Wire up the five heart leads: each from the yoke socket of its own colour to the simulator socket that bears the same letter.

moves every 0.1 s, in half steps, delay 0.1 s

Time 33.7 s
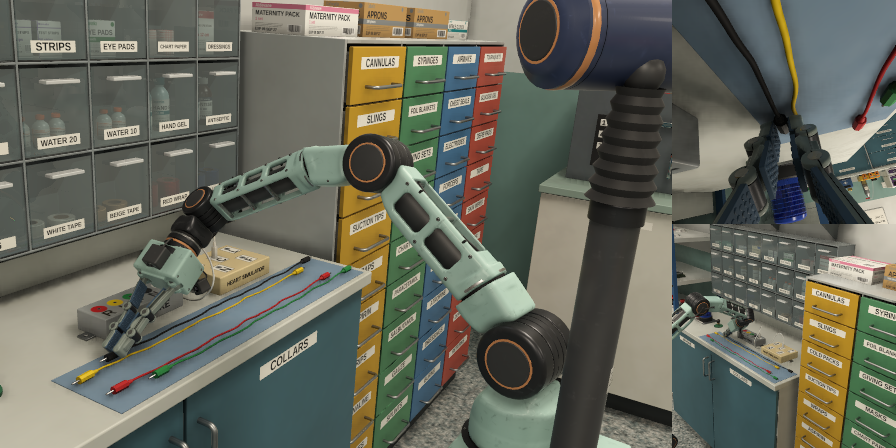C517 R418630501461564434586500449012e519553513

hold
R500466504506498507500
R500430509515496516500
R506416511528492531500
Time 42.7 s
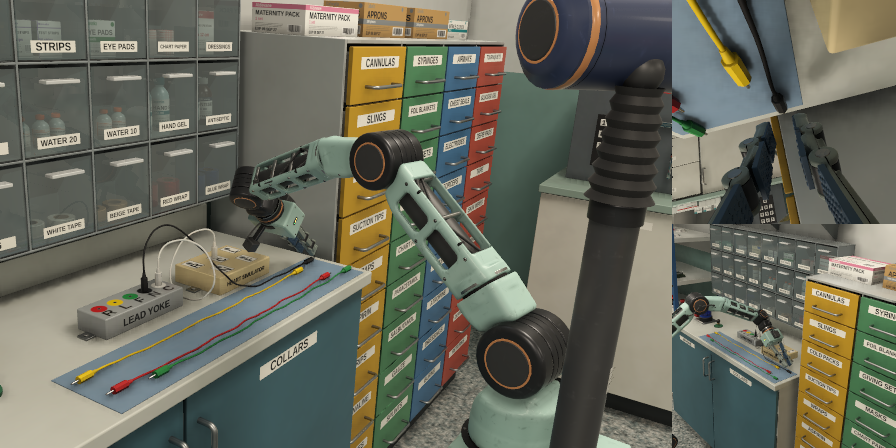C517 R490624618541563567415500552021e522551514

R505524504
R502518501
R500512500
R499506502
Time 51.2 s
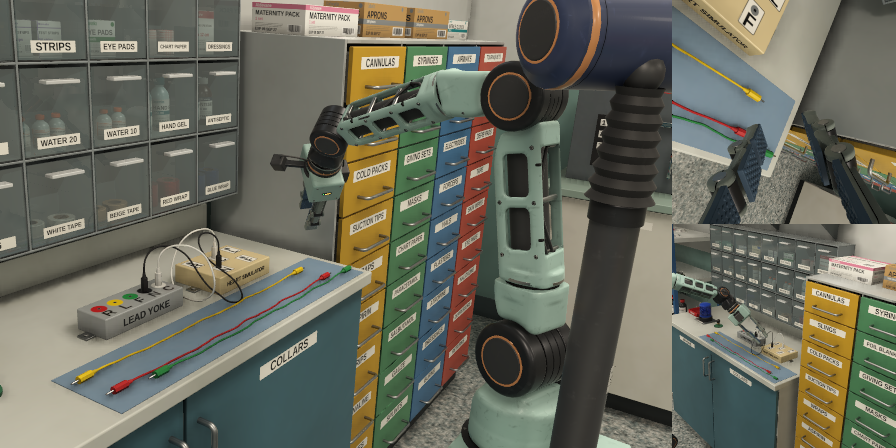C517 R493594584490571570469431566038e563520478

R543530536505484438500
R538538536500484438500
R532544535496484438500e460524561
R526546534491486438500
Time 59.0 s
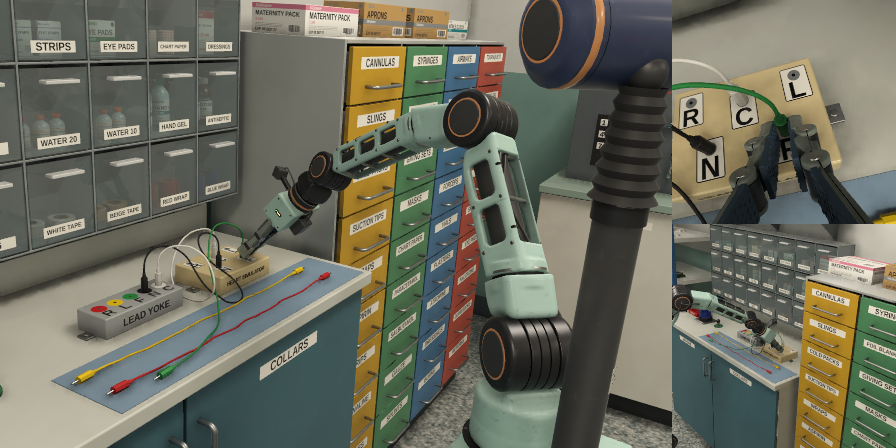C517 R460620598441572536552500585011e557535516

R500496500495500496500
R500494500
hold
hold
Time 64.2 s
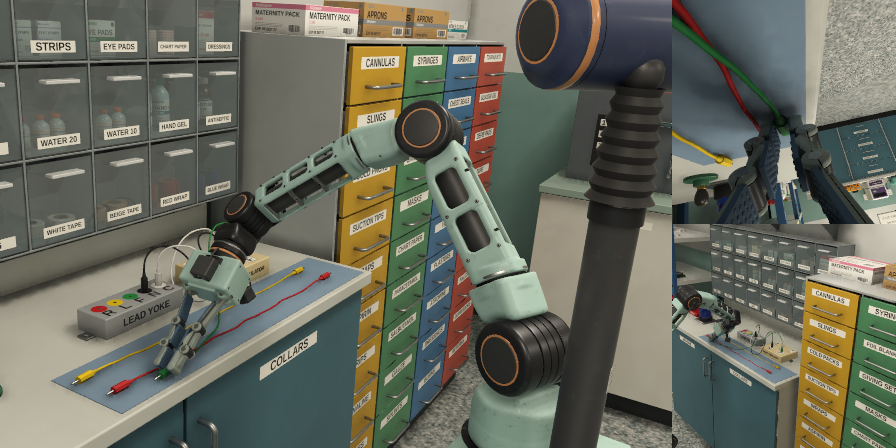C517 R441630489466566434589500455012e538540514

hold
hold
R498462504504500506500
R496424509511496514500
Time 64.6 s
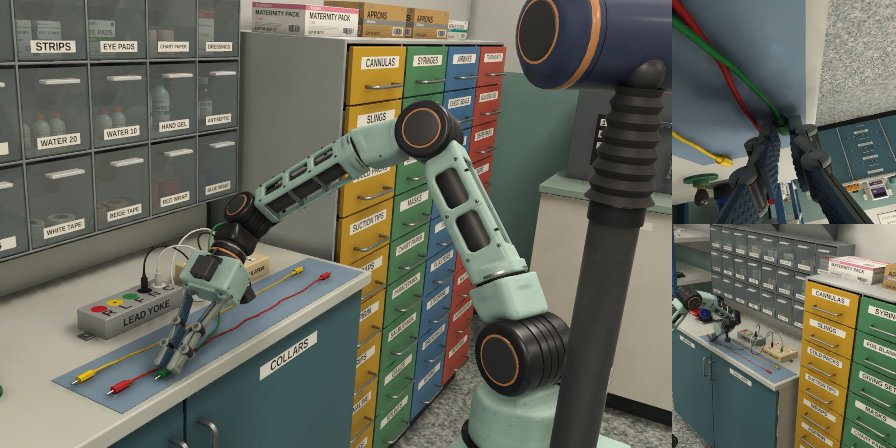C517 R441630489466566434589500455012e538540514

R497414516524492529500
R492426521535488543500
R490434526542486546500
R485440533548486544500
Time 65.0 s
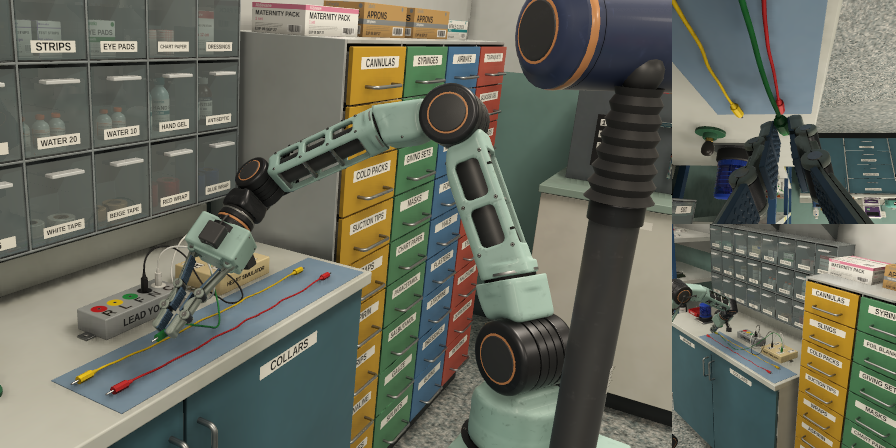C517 R440615492457568441589521460012e548531505

R481444540552484540500
R480452542555484534500
R476456546559484530500
R474462550561484524500
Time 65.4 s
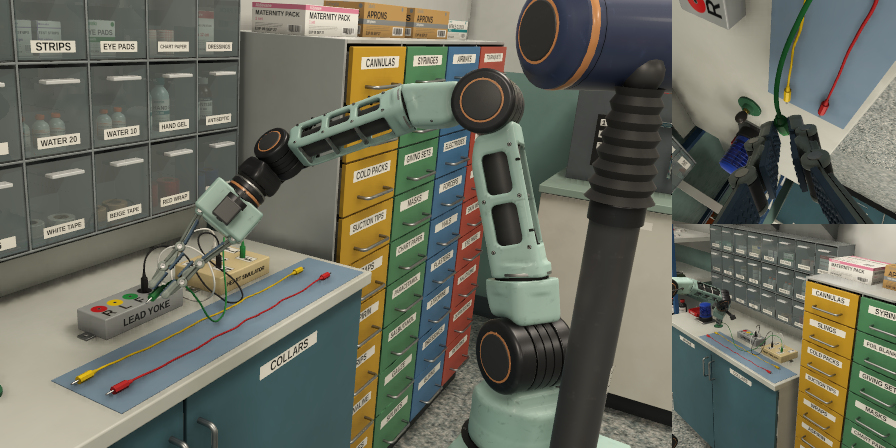C517 R437603499440570461579559486012e556524494

R471466553562482518500
R467468555563482512500
R466472559564482506500
R465476561565482502500
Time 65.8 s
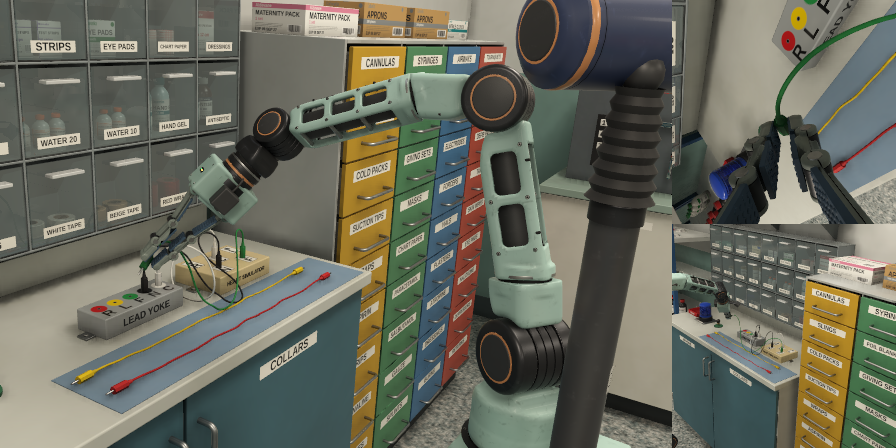C517 R430594512432572488566568532012e557523488

R464484563564482495500
R465492561562482490500
R463504564563482483500
R465520561559482479500e447520515
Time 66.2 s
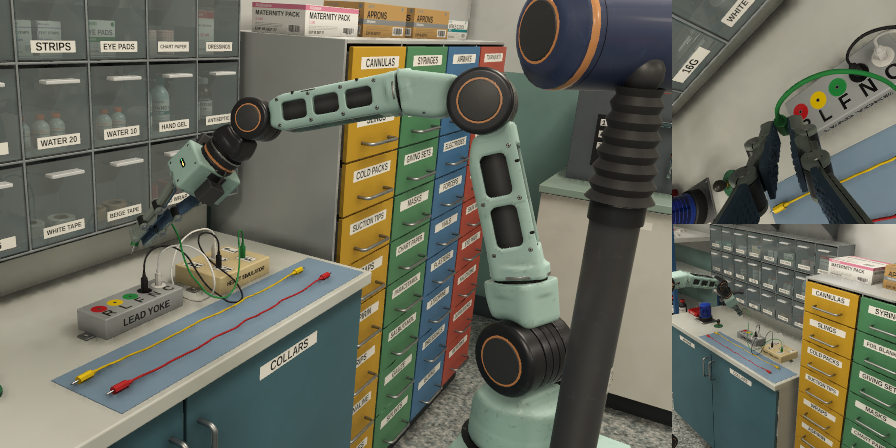C517 R422590526434574513560541569012e551524488

R470550550549484476500
R479578539538488480500
R488584521520492490500
R499576506506498496500
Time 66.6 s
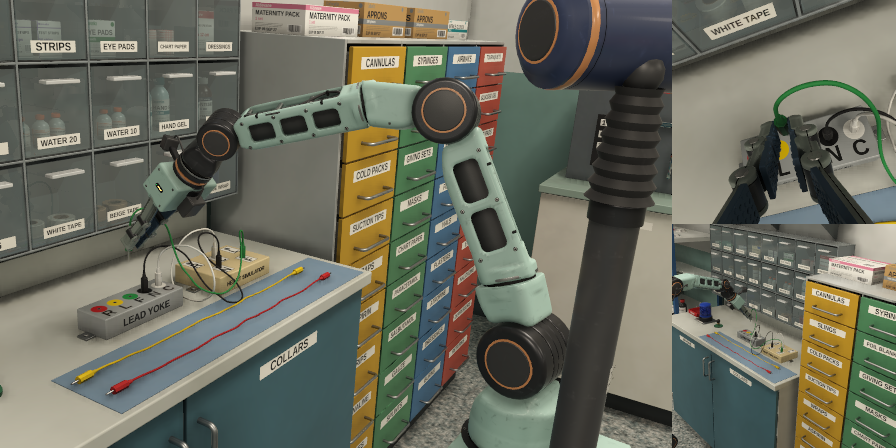C517 R416599537443575533553503585012e539529491

R504556502
R501538498
R502520501
hold
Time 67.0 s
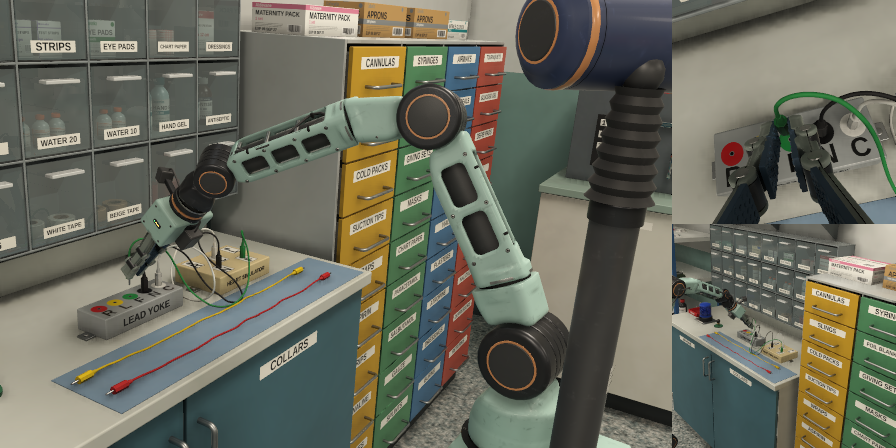C517 R415612538443574535552500585012e535531492

R501500498
hold
hold
hold
R500510500
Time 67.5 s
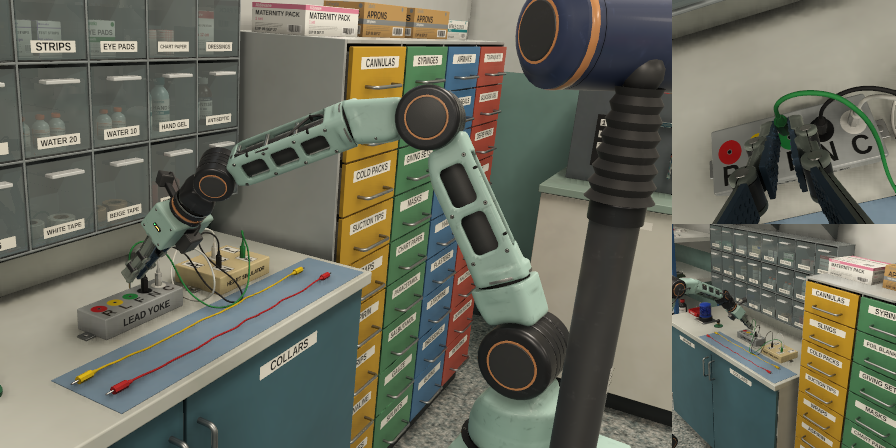C517 R415612538443575535553500585012e535531492

R500520500501500498500
R500520500
R500516500
R500514500
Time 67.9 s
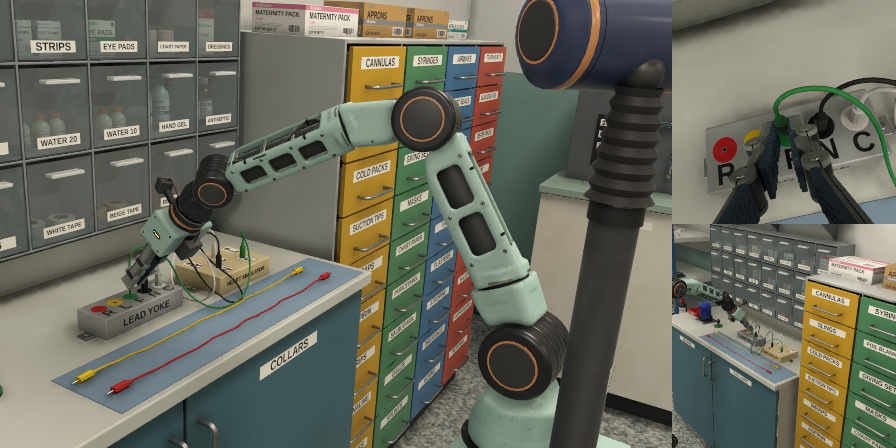C517 R415616538444575535553499585012e533532492

R500514500
hold
hold
hold
R500518500502500501500
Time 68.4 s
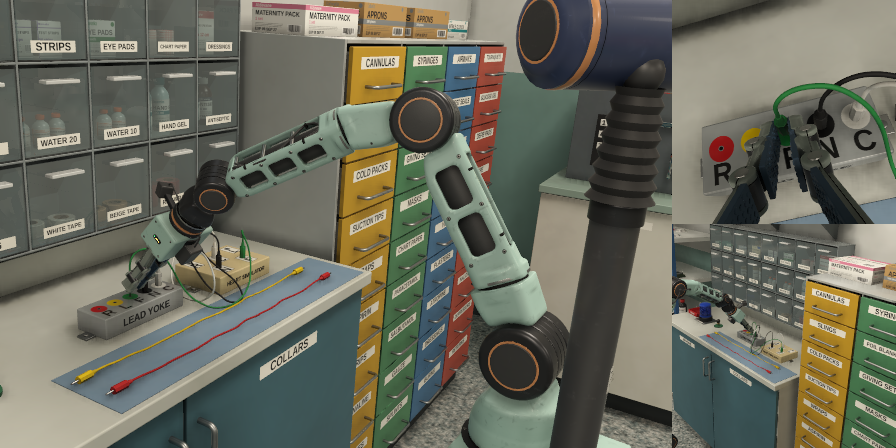C517 R415617538444574536552499585012e533532491

R500530500
R500534500501500503500
R501540498
R501538498499500497500
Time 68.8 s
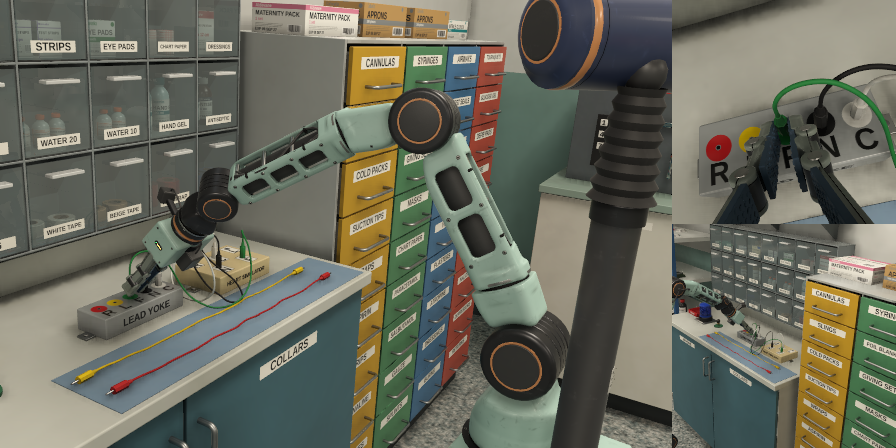C517 R415619538442572537552499585012e532532489

hold
R501522498495500491500
R501508498494500489500
R501500498493500490500
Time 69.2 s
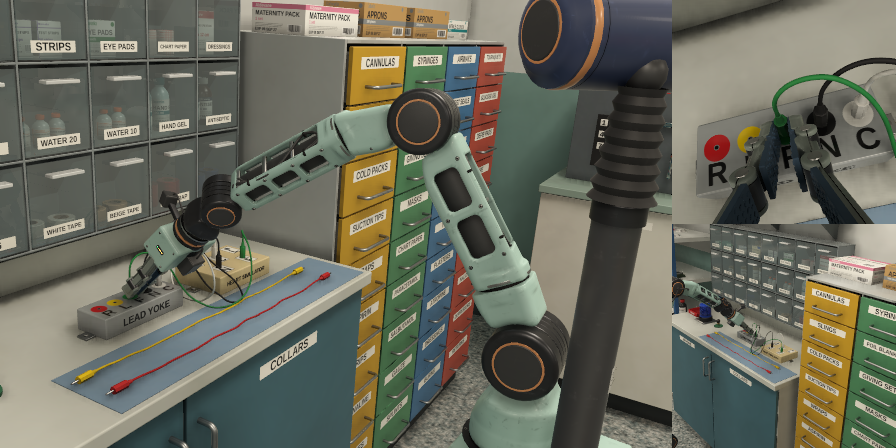C517 R415620538441571538552499585012e531532489

R501494498
R501492498
hold
hold
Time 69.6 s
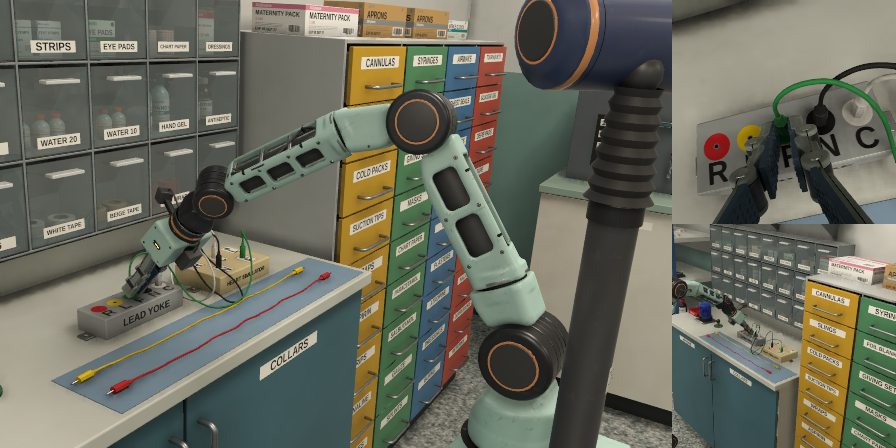C517 R415620538444575536552499585012e532532491

R501496498500500500511
R504494497
R522472486
R541448475
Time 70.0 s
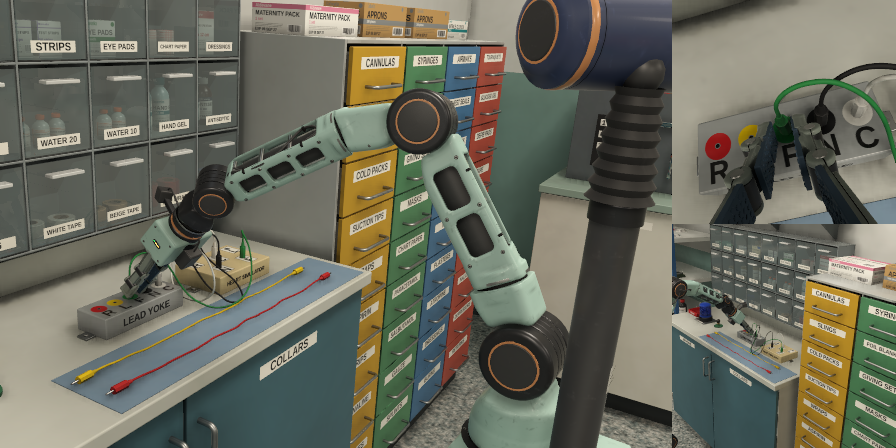C517 R415619538444575536552499585023e532532491

R556422465496502505500
R562418463488504507500
R556428466471510515500
R544442472454518523504
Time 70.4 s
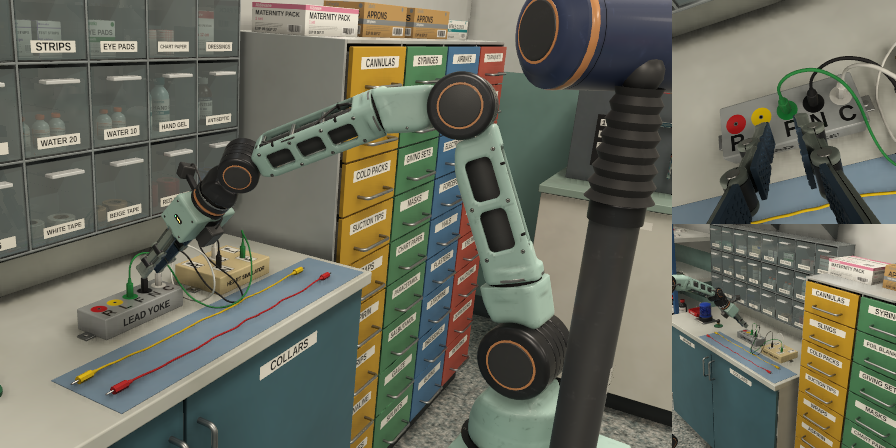C517 R427605531442574534554504584023e547524484

R531454471444520525500
R522462462441518521508
R509474453440518516500
R497490446437518512504
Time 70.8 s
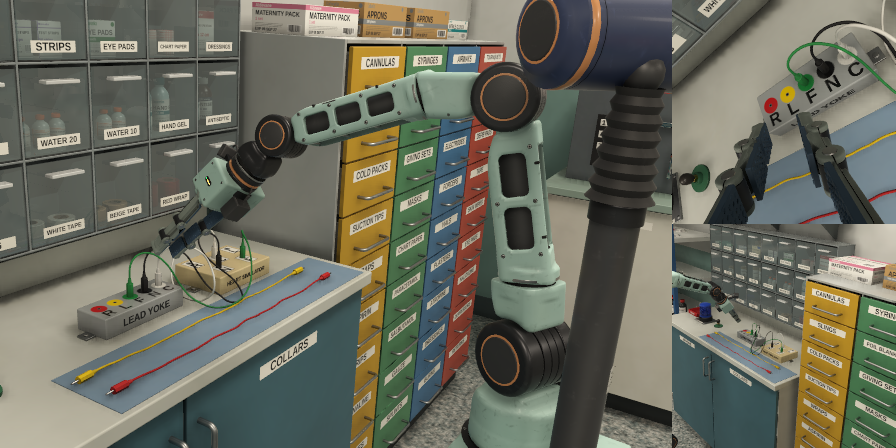C517 R435594523433573514560543567031e559521480

R486500445436516505500
R480508449436516499505
R474514452437514493500
R470518455439514489500
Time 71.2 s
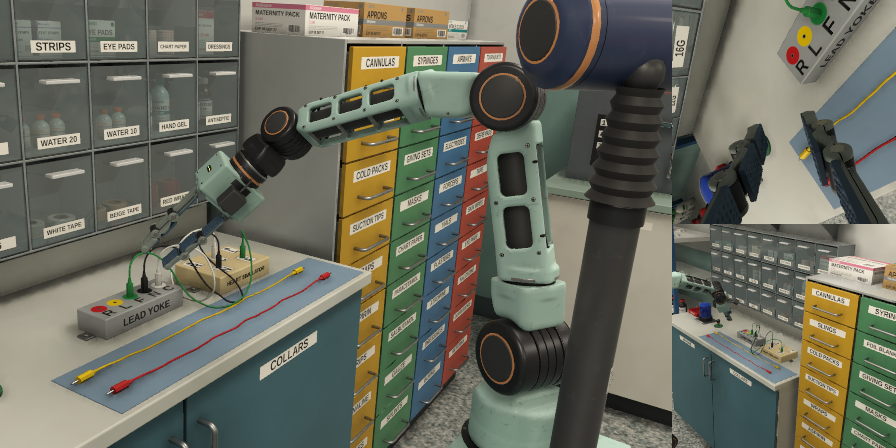C517 R432593511430571489565569531040e558521484

R468524461440514483500e461528568
R471528462441512479500
R471534467444512474500
R473538468446512468500
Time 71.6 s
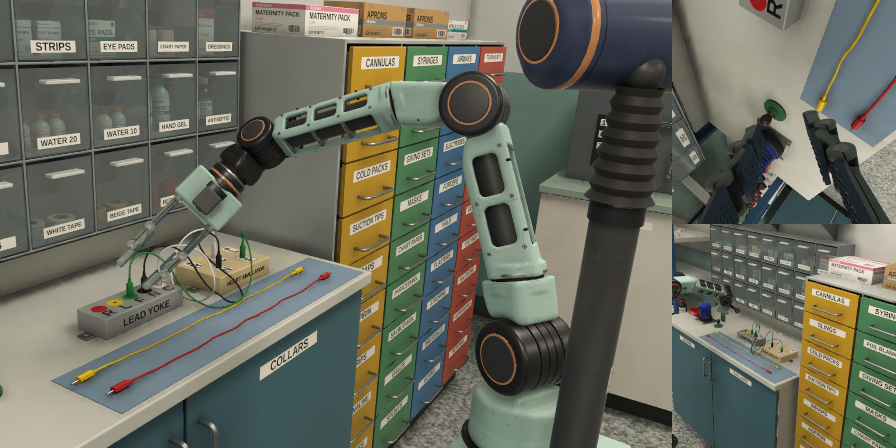C517 R426598502437568464575565492040e549527498

R472542469449512463500
R475542473452512460500
R476542476460512459500
R480542477466510460500
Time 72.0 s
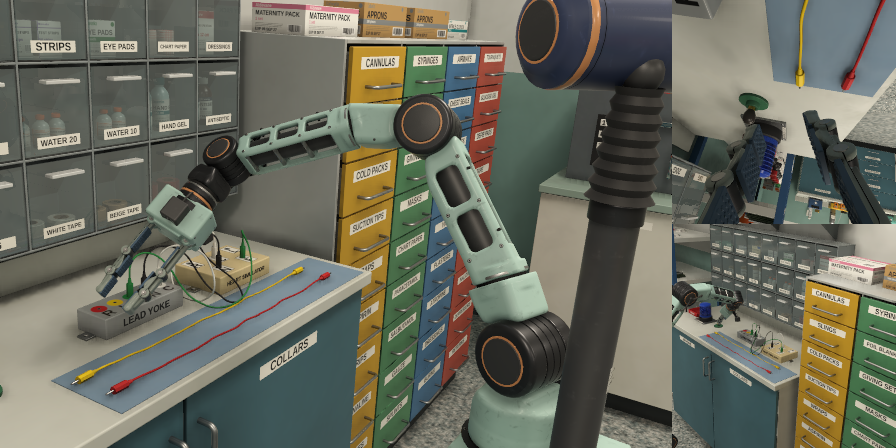C517 R421606496450566445586538467040e534538508

R481544475473506468500
R483544474482504476500
R486536478493504488500
R492524485
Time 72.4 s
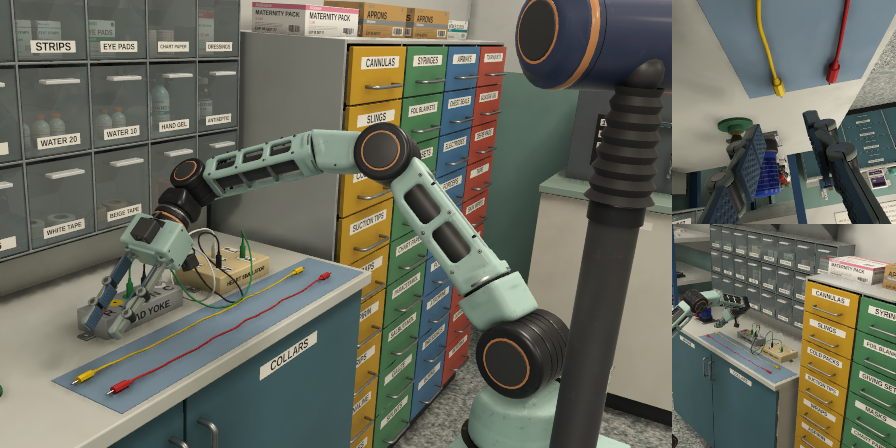C517 R416616490465564431590502456040e521550512

R496512494
R499504497500500500500
hold
hold
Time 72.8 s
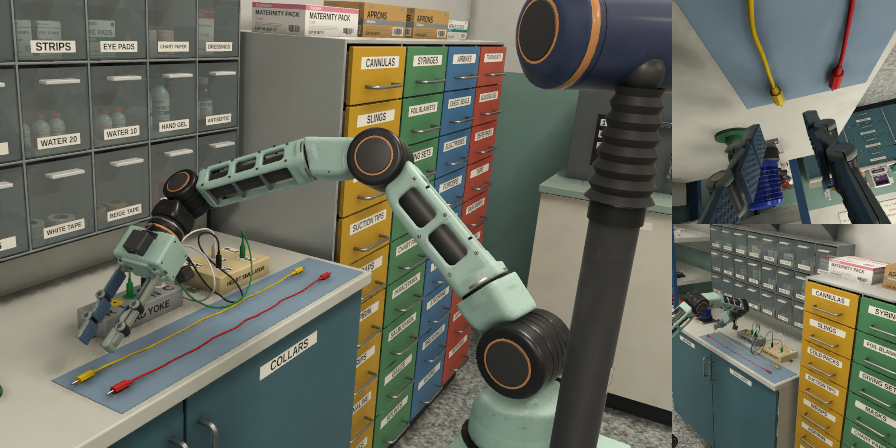C517 R415620488466564431589500455040e520551512

R495510491500500500488
R491522482500502500481
R489530481
R492530485500502500500
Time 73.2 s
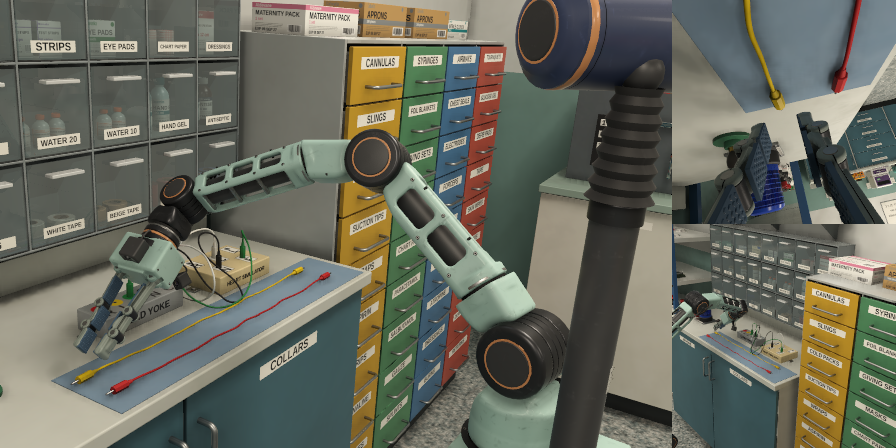C517 R413623485465564431589500455023e519552512

R495530491
R498524495
R499516497
R498510499
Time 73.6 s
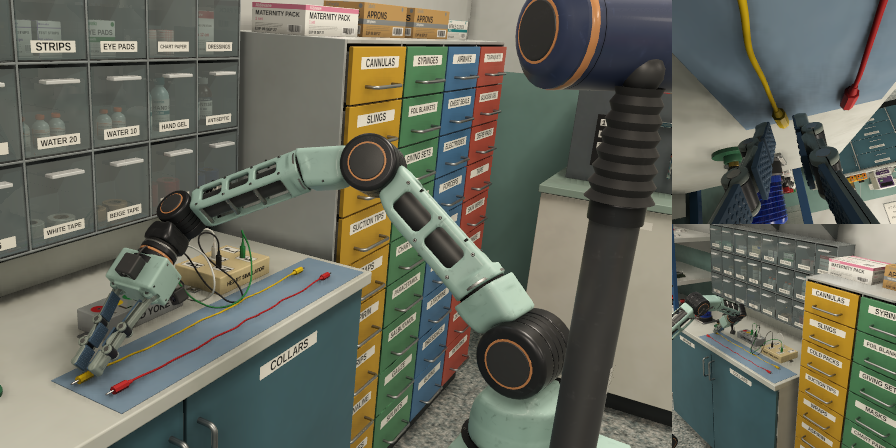C517 R412629484465564432589500454021e517554512

R500506500
R500504500
hold
hold
R500500500502502501479
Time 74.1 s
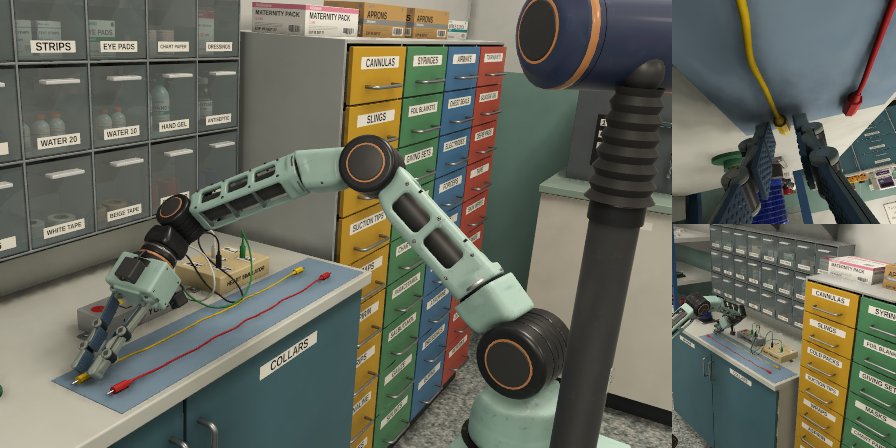C517 R412630483465564432589500454021e517554512

hold
R502500501500500500500
hold
hold
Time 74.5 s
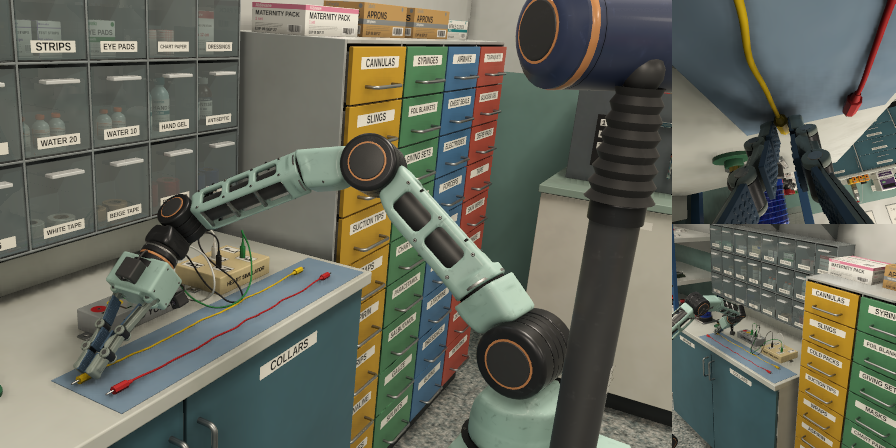C517 R412630483464564432589500453012e517554512

hold
hold
hold
R500462504504498506500
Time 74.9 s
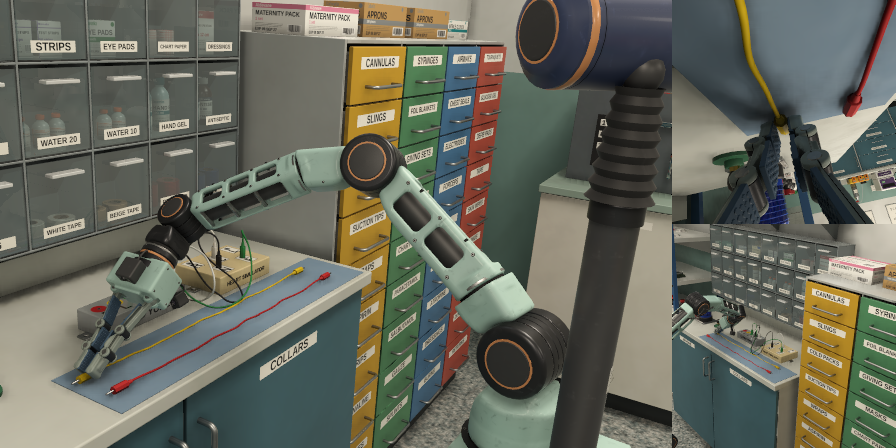C517 R412630484464564432589500454011e517554512

R501426507512496517500
R504416511525494532500
R504430515537490544500
R504436524547488546500
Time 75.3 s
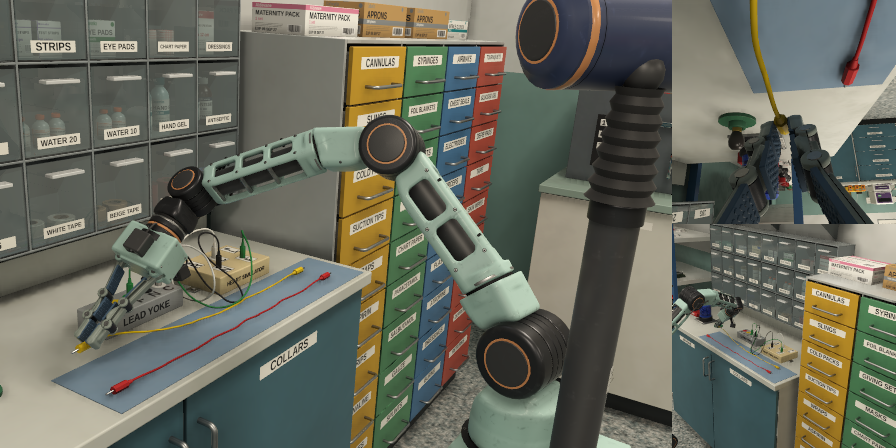C517 R413618485458565437589516457011e524546509

R502442528550486543500
R503446532554486536500
R502452538556486531500
R500456542558484527500
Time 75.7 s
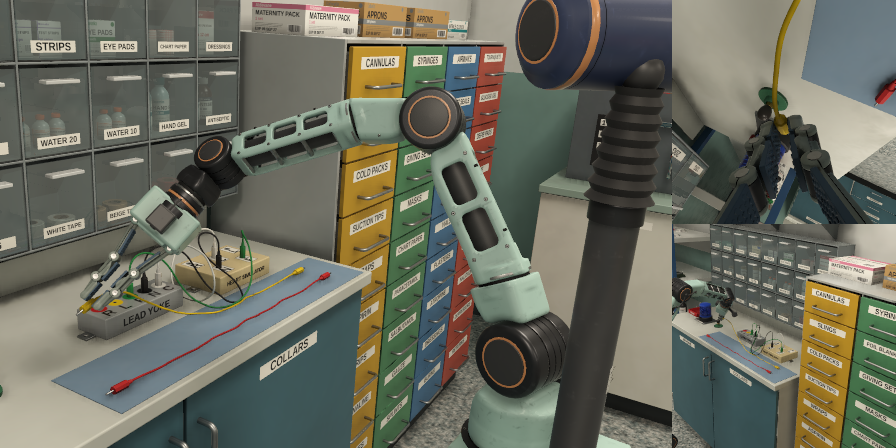C517 R414604492439569460578560484011e537533501

R498460547562484523500
R498464552563484516500
R498466552564482510500
R495470557565482504500
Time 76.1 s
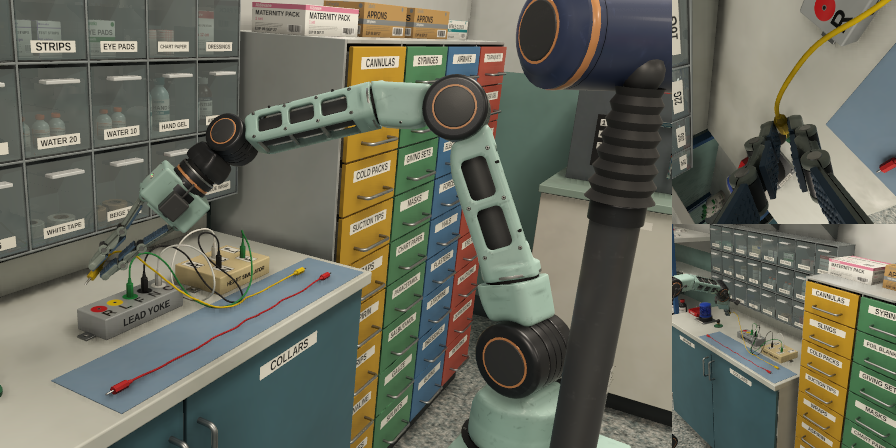C517 R413595503431571485567570525011e544527493

R494474559565482497500
R495482562564480490500
R495490566564480486500
R495504568560480480500
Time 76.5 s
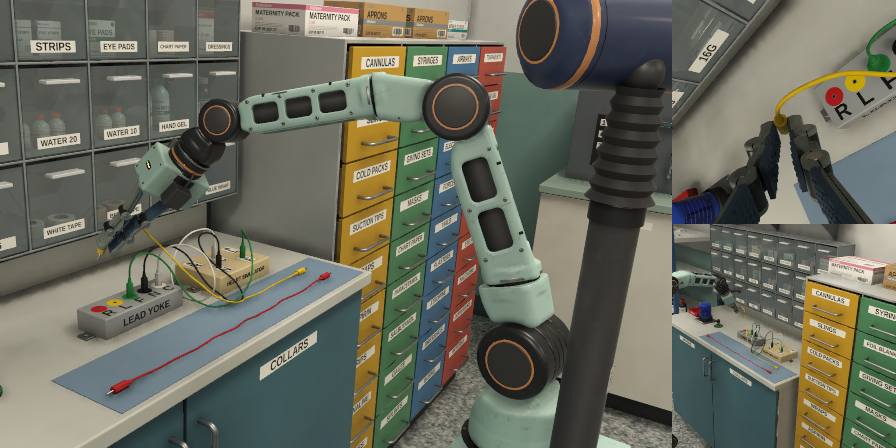C517 R412590516434575510561545565011e543526487

R492520565558480476500e464516505
R494550550547482476500
R496576536534484479500
R498580519519490487500
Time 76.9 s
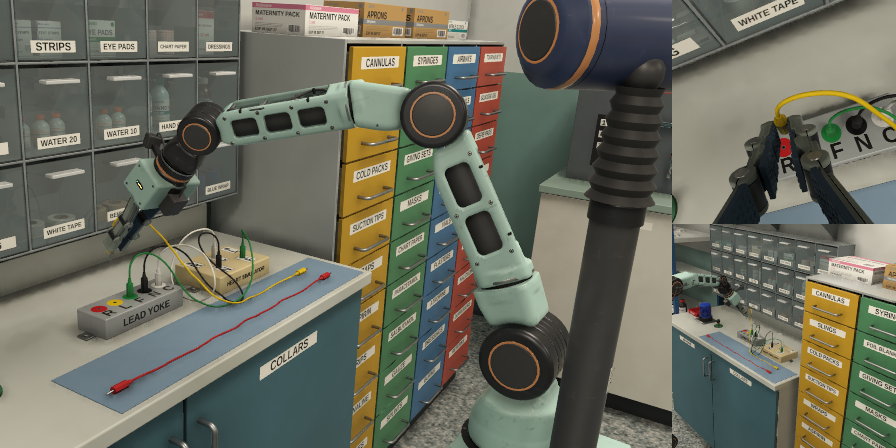C517 R411597529444577531554505584011e535529488

R501572507
R503552499502500501500
R501536498
R501518498
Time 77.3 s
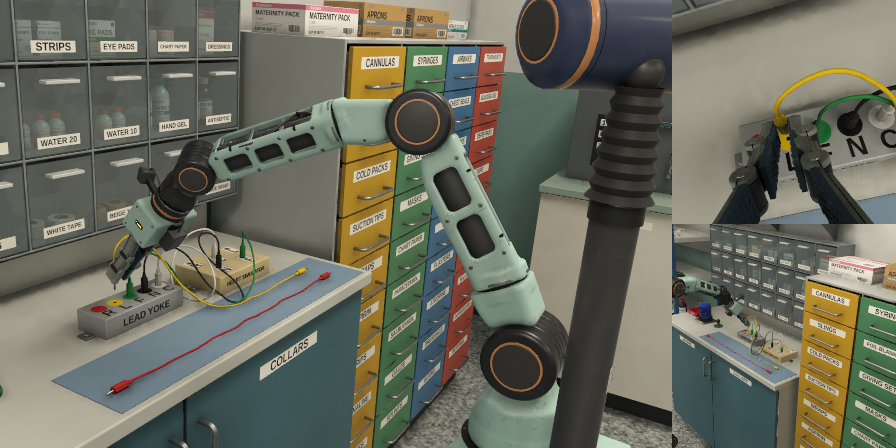C517 R411611531446577534552498585011e530532488

hold
hold
hold
hold
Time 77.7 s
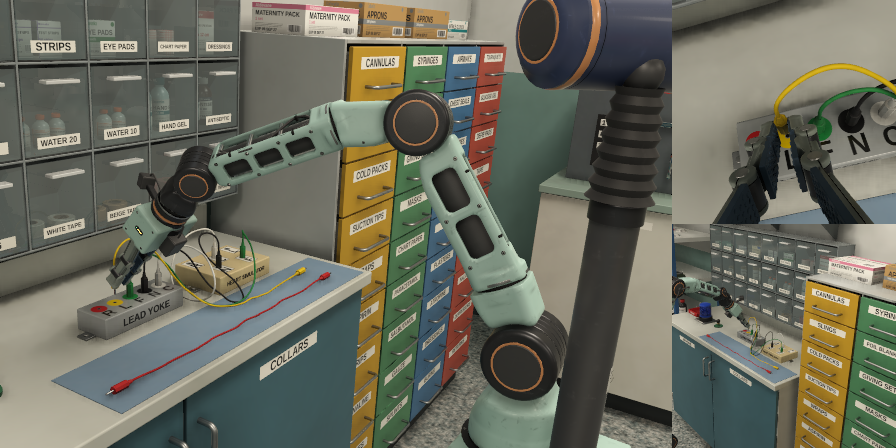C517 R411613531446577534552498585011e530532488

hold
hold
hold
hold
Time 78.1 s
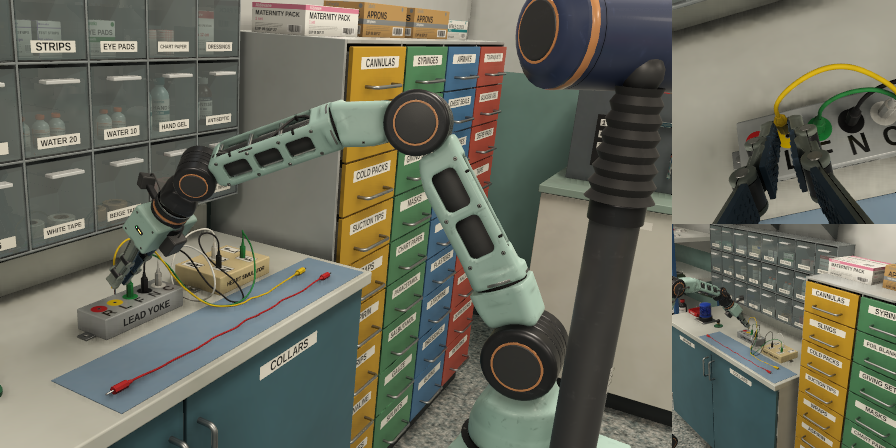C517 R411612531446577534552498585011e530532488

hold
hold
R498510499
R498520499
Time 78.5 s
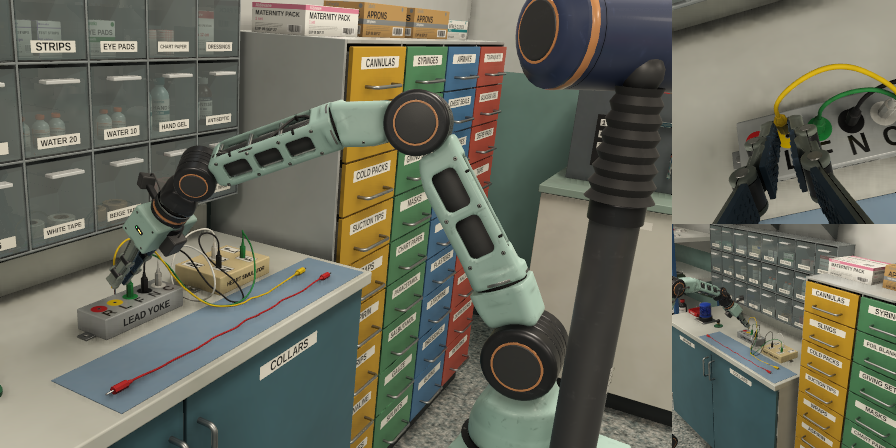C517 R411612531446577534552498585011e530532488

R498520499
R501514498
R501514498
R500514500
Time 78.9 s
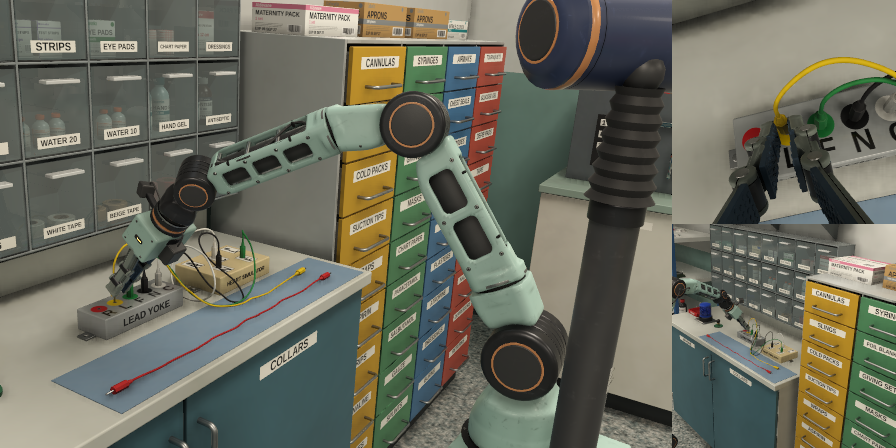C517 R411616530446577534552499585011e529533488

R500510500501500498500
hold
hold
R500518500500500500500
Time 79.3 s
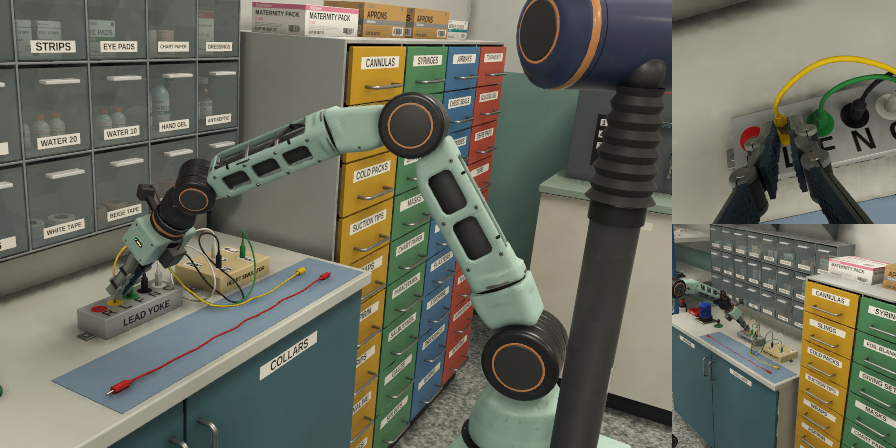C517 R411617530446577535552498585011e528533487

R500530500501500503500
R500538500501500503500
R501542498500502500500
R501544498
